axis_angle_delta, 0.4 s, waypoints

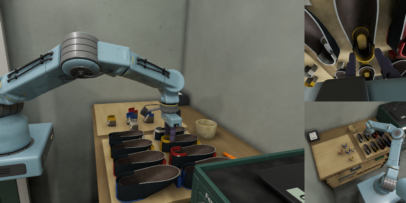R 636 -140 80, -1 -1 -100, 0 -100 1, 43. Camera 357 -820 416, 29 92 -28, 96 -29 3

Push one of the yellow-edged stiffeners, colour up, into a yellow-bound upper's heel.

position: 0.0 0.2 0.1; gripper: 5.6
